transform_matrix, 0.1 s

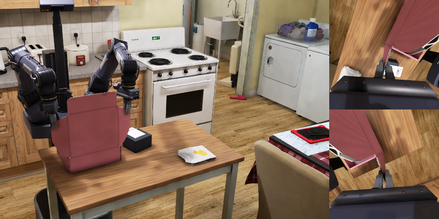R 575 -192 262, 3 8 -100, 94 -34 0, 6. L 572 160 262, 3 -8 -100, -93 -36 0, 6. Base. Camera 2041 -494 943, -79 47 -38, 50 87 3
right matrix: 0.342 0.939 0.032 0.575 0.936 -0.344 0.081 -0.192 0.087 0.002 -0.996 0.262; gripper: 0.006
left matrix: 0.359 -0.933 0.034 0.572 -0.929 -0.360 -0.082 0.160 0.089 -0.003 -0.996 0.262; gripper: 0.006
base: 0.000 0.000 0.000

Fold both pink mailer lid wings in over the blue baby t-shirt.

right matrix: 0.454 0.890 0.034 0.568 0.886 -0.455 0.082 -0.187 0.089 -0.007 -0.996 0.262; gripper: 0.008
left matrix: 0.470 -0.882 0.043 0.566 -0.879 -0.471 -0.077 0.155 0.088 -0.002 -0.996 0.262; gripper: 0.007
